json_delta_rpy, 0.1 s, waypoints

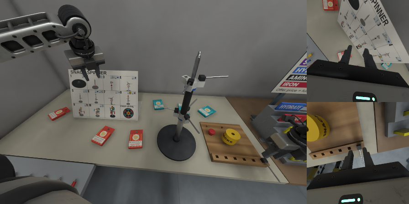R 445 -354 82, 2 1 -100, 24 -97 0, 29. L 424 426 303, 21 36 -91, 86 -50 0, 36. Base. Head 20 40. Camera 120 29 507, 72 26 -64, 34 -94 0

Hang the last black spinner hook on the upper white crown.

{"right": {"position": {"x": 1.2, "y": -3.5, "z": -4.2}, "rotation": {"roll": -0.3, "pitch": -0.6, "yaw": 0.4}}, "left": {"position": {"x": -0.4, "y": 0.3, "z": -0.5}}, "base": {"forward": 0.1, "left": 0.1, "turn_left": 0.0}, "head": {"pan": -0.7, "tilt": -0.1}}
